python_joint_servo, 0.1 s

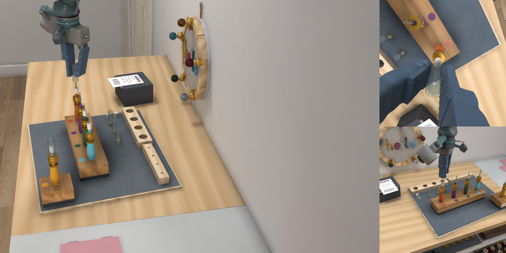R joints -41 31 104 0 45 -13, 433 357 219, 0 0 -100, -81 58 0, 16. Torso joints 249. Base. Camera 625 -1000 822, 11 86 -51, 99 -10 4
arm.servo_j([-0.724, 0.533, 1.818, 0.003, 0.786, -0.228])
arm.gripper.move(0.016)
torso.move(0.249)
base.move(0.000, 0.000, 0.000)

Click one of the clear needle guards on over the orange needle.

arm.servo_j([-0.725, 0.549, 1.825, 0.003, 0.763, -0.227])
arm.gripper.move(0.000)
